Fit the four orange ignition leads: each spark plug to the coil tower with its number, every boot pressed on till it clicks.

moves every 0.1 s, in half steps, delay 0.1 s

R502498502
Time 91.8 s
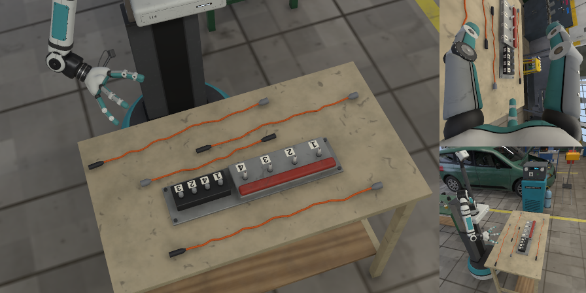C557 R396886547585542468470488405158t500410647i585472647m553573647r447573647l415472647e377772606

B503501500
B512504500
B524508501
B534511501
B542514501
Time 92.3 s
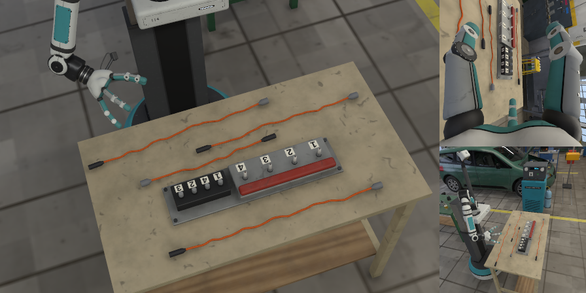C557 R402886540585542468470488405158t500410647i585472647m553573647r447573647l415472647e383772598

B546516501
B547516501
B544515501
B539513501
B530510501
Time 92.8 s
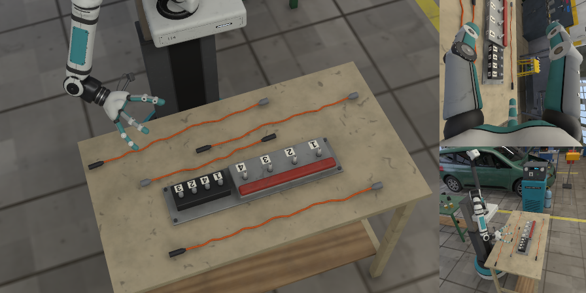C557 R417886519585542468471488405158t500410647i585472647m553573647r447573647l415472647e397772578

B519506500
hold
hold
R497498504
hold
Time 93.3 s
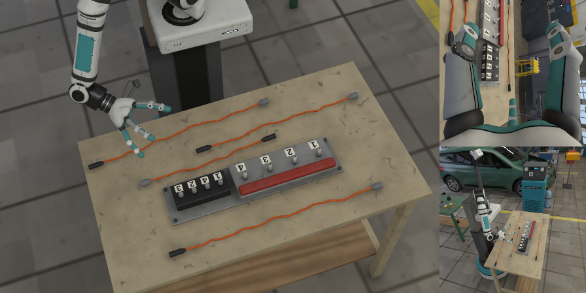C557 R419886516585542468471488405158t500410647i585472647m553573647r447573647l415472647e400771574

hold
hold
hold
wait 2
Ri505498498l495498498
Ri514496493l486496493
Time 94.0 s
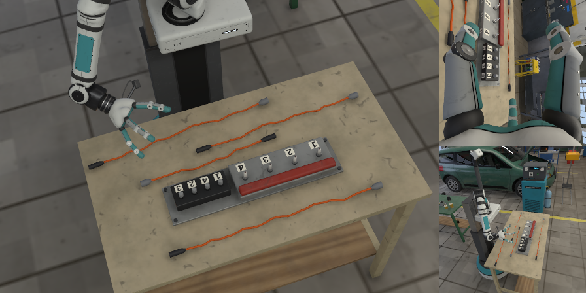C557 R419886515585542468471488405158t500410647i586472647m553573647r447573647l414472647e400772574

Ri518494490l482494490
Ri520494486l480494486
Ri515495489l485495489
Ri510497492l490497492
hold
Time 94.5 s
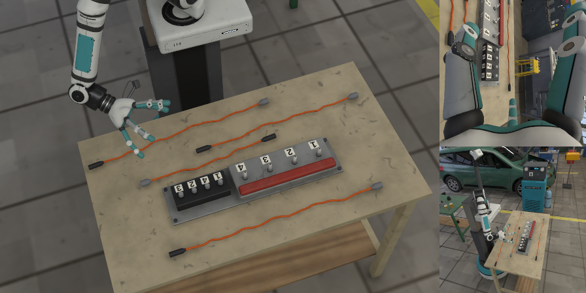C557 R419886515585542468471488405158t500410647i610464632m553573647r447573647l390464632e400772574

hold
R501498494506506501500t500502500m499498500r501498500
R503500484512512500500t500505500m497496500r503496500
R503500474518516502500t500509500m495493500r505493500
R503500464522522502500t500510500m494492500r506492500
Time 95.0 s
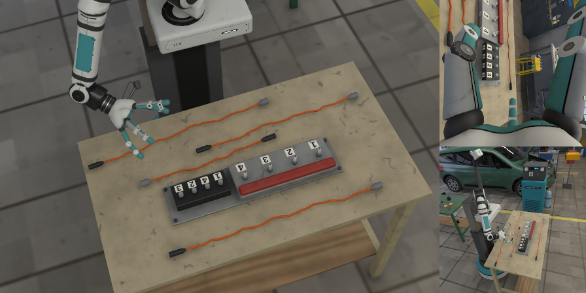C557 R420887513583544466465493406156t500414647i613464629m551569647r449569647l387464629e402771574

R506500452530530504500t500510500m494492500r506492500
R507502446536536505500t500507500m494492500r506492500
R507502442536538505500t500506500m494491500r506491500
R508502440536538503500t500505500m494491500r506491500
R508502440536540503500t500506500m494491500r506491500
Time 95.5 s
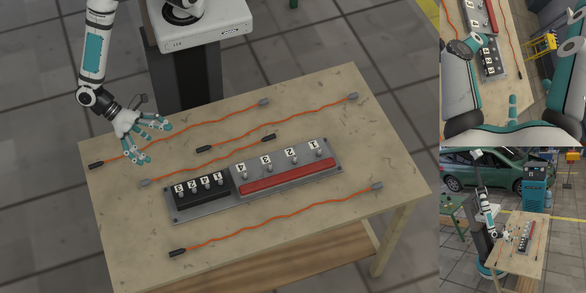C557 R421888499570558459440518422126t500427647i613464629m541556647r459556647l387464629e410767572

R507502442536540505500t500507500m493491500r507491500
R509502445534540505500t500508500m493491500r507491500
R511504445534542505500t500508500m493491500r507491500
R511506445534542505500t500508500m493491500r507491500
R511506445532542502500t500508499m493491499r507491499
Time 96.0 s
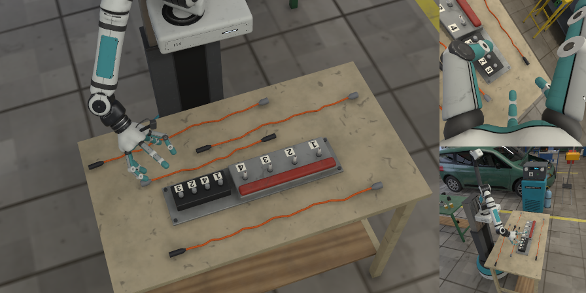C557 R423890483552575459416536459097t500438647i613464629m532543647r468543647l387464629e418766569

R513508447532544502500t500508499m493491495r507491495
R514510450532544504500t500509500m493490491r507490491
R514510450528544504500t500510500m494491489r506491489
R516510450526544503500t500511498m494492490r506492490
R518512453526546503500t500511494m494492494r506492494
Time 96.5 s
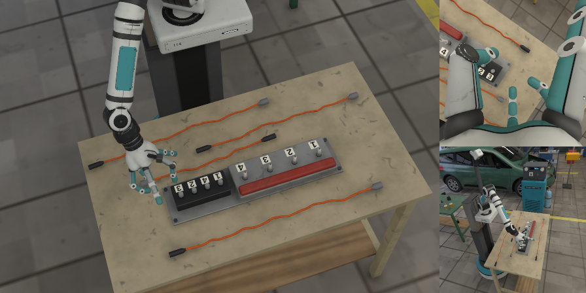C557 R426893468535587465408539505063t500452646i613464629m521528637r479528637l387464629e425770562

R519512455526546503500t500511490m497497497r503497497
R519514455526548503500t500510488m498497499r502497499
R519516457525548505500t500510492m498497500r502497500
R520516459523548507500t500510496m498497500r502497500
R520516459523548509500t500501502i499500500m498497498r502497498l501500500
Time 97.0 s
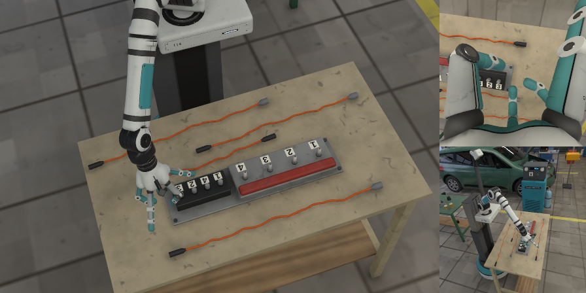C557 R430898456518595476419528551041t500470633i613464629m516522633r484522633l387464629e431779552

R522514462523550509500t500495502i500500499m499499500r501499500l500500499
R522514464521550508500t500497499i501500499l499500499
R521514467519544508500t500503498
R518512473517538507500t500506497i500500501m500500499r500500499l500500501
R516510479513532507500t500511494i495501504m496494495r504494495l505501504
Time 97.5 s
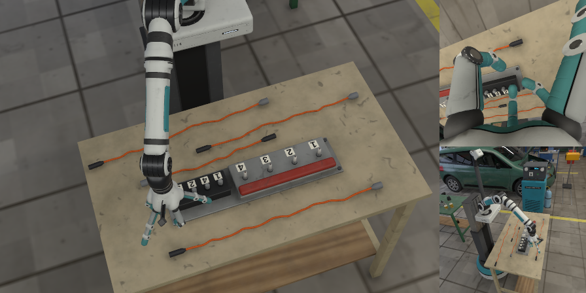C557 R436902446504600491446510584037t500471633i613464629m515521633r485521633l387463629e437794542

R512508482511528506500t500503500i499500500m500499500r500499500l501500500
R509506487507520504500t500502499i499500500m499498499r502498499l501500500
R505504493505514503500t500497503i504499496m502503503r498503503l496499496
R502500498i504499496l496499496
R502498500i504499497l496499496
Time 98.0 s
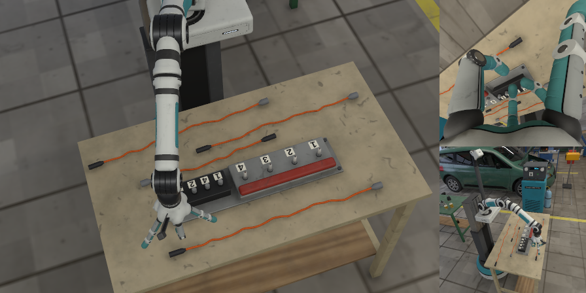C557 R438905442498600499464500593031t500476631i608465634m514519632r486519632l392465634e440803538

R500498502500500500500
R500498502
Ri503499497
Rl496499497
R500504502
